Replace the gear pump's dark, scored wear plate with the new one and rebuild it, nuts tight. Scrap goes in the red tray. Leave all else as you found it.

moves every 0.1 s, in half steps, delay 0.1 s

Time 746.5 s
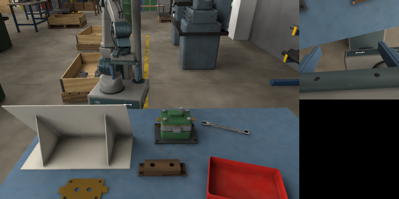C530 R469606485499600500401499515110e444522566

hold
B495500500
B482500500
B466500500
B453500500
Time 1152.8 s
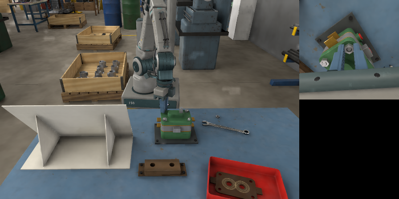C530 R514630452500600500573500568016e505522525

R497500500499550501500
hold
hold
hold
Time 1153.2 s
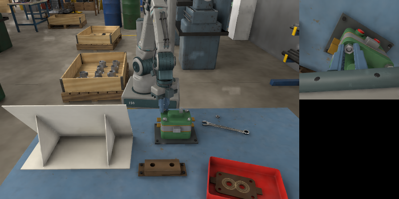C530 R514630452499600499581501558016e506522525

R497500500500498500510
R497500500500498500508
hold
hold
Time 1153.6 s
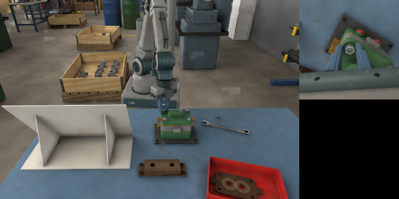C530 R513630452499600499581501559024e506522525

R500500500500474500500
R500500500500428500500
R500498500500392500500
R500498500500380500500
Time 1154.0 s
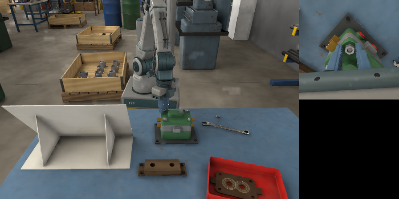C530 R513630452500600500538501592024e504522525

R500500500500378500500
R500500500500378500500
R500500500500380500500
R500500500500380500500
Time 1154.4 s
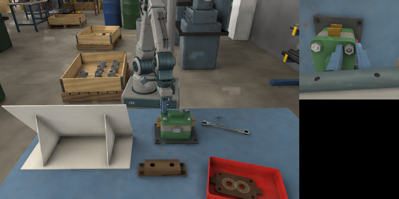C530 R513630452500600500454500589024e502522524

R500500500501378501500
R500500500501378501500
R500500500500378500500
R500500500500380500500
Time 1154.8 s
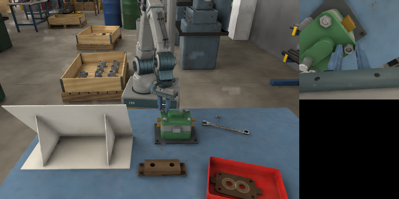C530 R513630452499600500405499532024e500522524

R500500500500380500500
R500500500500378500500
R499500501500378500500
R499498501500380500500
